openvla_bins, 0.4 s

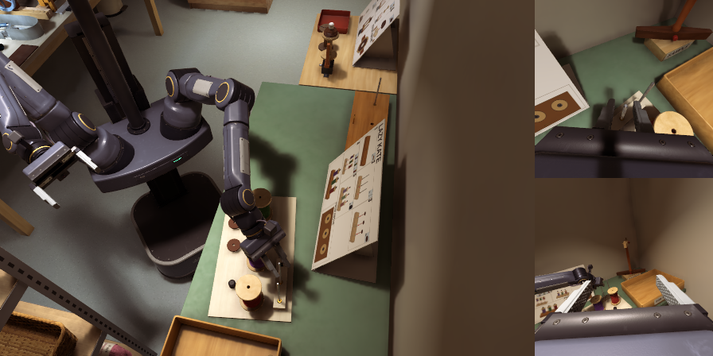R -457 17 877, 78 52 -35, -62 70 -35, 110. L 35 243 997, 50 83 27, -75 56 -35, 31. Camera 1089, -6 -59 -81

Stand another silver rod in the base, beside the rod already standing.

128 128 128 128 128 128 255 128 128 128 128 128 128 0
